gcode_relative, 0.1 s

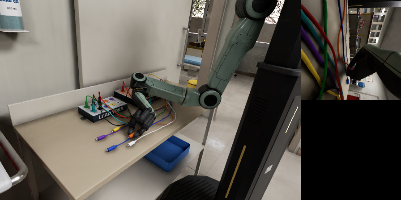R 143 456 23, -37 73 -58, -92 -38 10, 0, tips 17 43 149, 22 69 151, 8 54 77, -13 51 68. Base. Camera -378 748 424, 76 -51 -40, -52 -85 9

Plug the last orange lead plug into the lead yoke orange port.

G4 P0
